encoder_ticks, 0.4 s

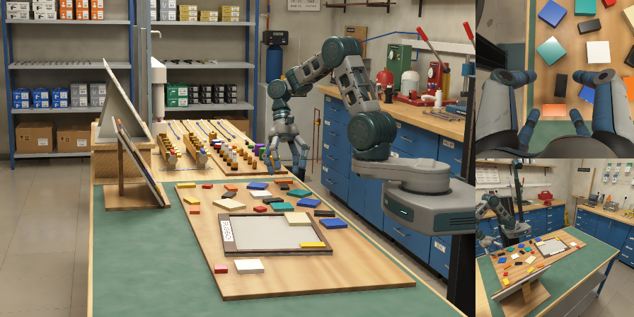R joints 32 33 23 106 -37 71 14, 397 -294 76, 1 44 -90, 69 -66 -31, 95, tips 0 -57 157, 57 0 157, 0 57 157, -56 0 157. Torso joints 577. Base. Camera 1061 1698 563, -24 -95 -22, -97 24 1
2417,2426,2315,3252,1632,2855,2206,95,0,-57,157,57,0,157,0,57,157,-56,0,157,577,0,0,2048

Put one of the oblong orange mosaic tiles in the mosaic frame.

2418,2424,2318,3253,1645,2849,2195,95,0,-57,157,57,0,157,0,58,157,-57,0,157,577,0,0,2048
